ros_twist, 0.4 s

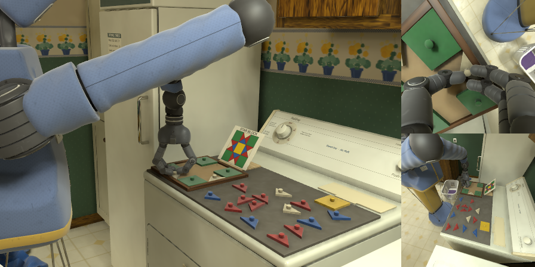R 527 141 26, 0 0 -100, -92 40 0, 4, tips 0 -16 159, 15 13 160, -15 8 159. Base. Camera 153 -1168 523, 33 91 -25, 94 -33 1

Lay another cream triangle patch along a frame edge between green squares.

twist: {linear: {x: 0.001, y: 0.000, z: 0.001}, angular: {x: 0.00, y: 0.00, z: 0.00}}
gripper: {position: 0.021}
thumb: {thumb_x: 0.000, thumb_y: -0.025, thumb_z: 0.001}
index: {index_x: 0.000, index_y: 0.027, index_z: 0.001}
middle: {middle_x: 0.000, middle_y: 0.031, middle_z: 0.000}
cmd_vel: {linear: {x: 0.000, y: 0.000}, angular: {z: 0.000}}
